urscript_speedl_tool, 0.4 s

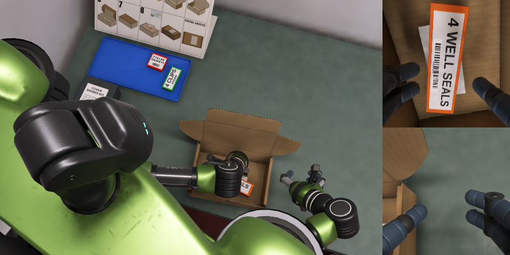R 318 1216 310, 11 79 61, 98 1 -19, 40, tips 0 -29 145, 12 28 147, -12 28 147. L 125 1297 328, 1 100 0, 44 -1 90, 55, tips 0 36 146, 12 -35 146, -12 -35 146. Base. Camera 2218, 0 94 35, 100 0 0

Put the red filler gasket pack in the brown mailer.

speedl(in_tool([0.000, 0.000, 0.000, 0.00, 0.00, 0.00]), a=5) # right
rq_move(175) # right
set_thumb([0.000, 0.000, 0.000]) # right
set_index([0.000, 0.000, 0.000]) # right
set_middle([0.000, 0.000, 0.000]) # right
speedl(in_tool([0.036, -0.011, -0.110, -0.02, -0.01, -0.04]), a=5) # left
rq_move(136) # left
set_thumb([0.000, 0.003, 0.000]) # left
set_index([0.000, -0.004, 0.000]) # left
set_middle([0.000, -0.006, 0.000]) # left
set_base([0.000, 0.000, 0.000])
